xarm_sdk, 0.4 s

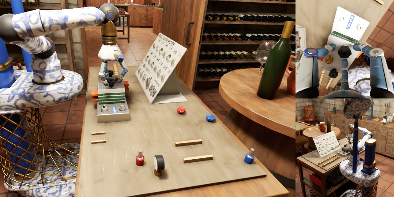R 373 -312 159, 0 1 -100, -99 15 0, 50, tips 0 -33 146, 28 17 146, -29 17 147. Base. Camera 329 -1116 479, 22 87 -45, 97 -22 4
arm.set_servo_cartesian([373.1, -312.0, 158.8, 179.8, 0.6, -98.6])
arm.set_gripper_position(300)
arm.move_thumb(0.0, -33.2, 146.2)
arm.move_index(28.1, 16.8, 146.3)
arm.move_middle(-28.7, 16.8, 146.7)
base.move(0.0, 0.0, 0.0)

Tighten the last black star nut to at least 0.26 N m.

arm.set_servo_cartesian([373.0, -312.2, 158.9, 179.8, 0.7, -100.1])
arm.set_gripper_position(247)
arm.move_thumb(0.0, -29.2, 146.2)
arm.move_index(24.1, 13.8, 146.3)
arm.move_middle(-24.6, 13.7, 146.7)
base.move(0.0, 0.1, 0.0)
